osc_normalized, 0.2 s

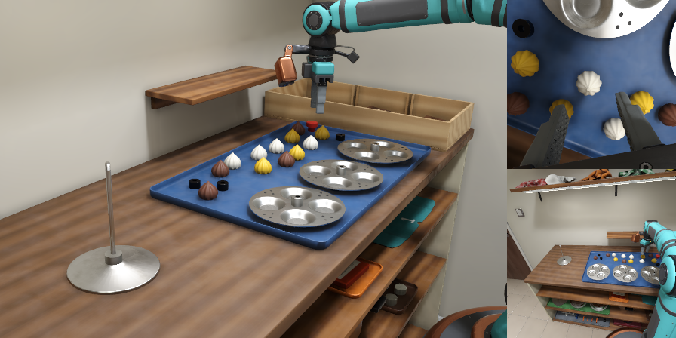R 676 57 125, 0 0 -100, -78 63 0, 50. Camera -189 1239 492, 63 -69 -35, -73 -69 3

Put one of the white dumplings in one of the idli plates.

[0.038, 0.006, -0.132, 0.010, -0.003, 0.220, 0.09]
